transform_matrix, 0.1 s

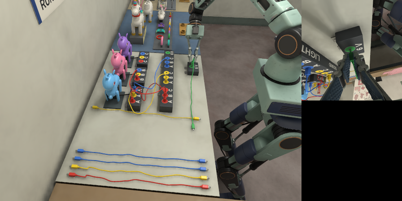R 379 -256 68, -7 70 -71, -100 -9 1, 11. Base. Camera 419 800 749, 13 -70 -70, -98 -19 1
matrix: 0.061 -0.996 -0.068 0.379 -0.709 -0.091 0.699 -0.256 -0.702 0.005 -0.712 0.068; gripper: 0.011
base: 0.000 0.000 0.000

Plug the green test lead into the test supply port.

matrix: 0.062 -0.996 -0.067 0.379 -0.711 -0.091 0.697 -0.256 -0.701 0.004 -0.714 0.064; gripper: 0.000
